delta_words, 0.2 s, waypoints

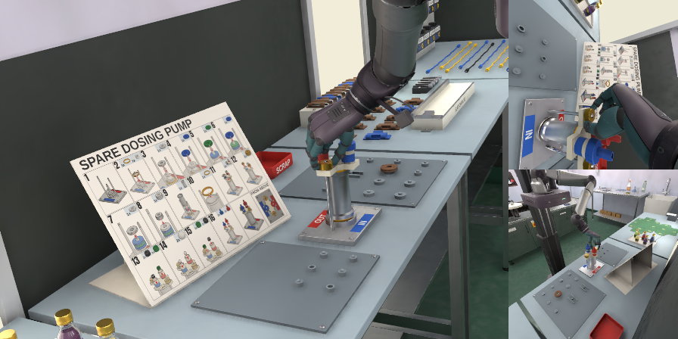R 89 406 1175, -17 86 48, -94 0 -34, 13, tips 15 27 125, 15 67 126, 6 43 74, -10 40 66, -21 39 60. Base. Camera 1369, -4 32 95, 99 13 0

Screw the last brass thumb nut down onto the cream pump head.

R right 2 down 1 near 2 tipnear 1 ccw 2 close 13t501512497i502487496m500500498r500500498l500500498 B500500500
